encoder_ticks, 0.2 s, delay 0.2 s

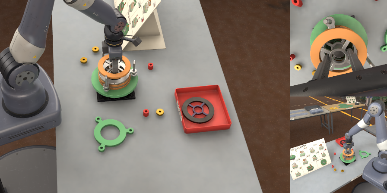R joints -5 31 108 0 41 23, 420 31 927, 1 -1 -100, -30 -95 0, 42. Torso joints 541. Base. Camera -95 -1137 2277, 31 56 -77, 90 -44 5
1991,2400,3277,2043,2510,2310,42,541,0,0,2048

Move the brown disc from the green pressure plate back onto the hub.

1991,2406,3279,2043,2503,2310,33,541,0,0,2048
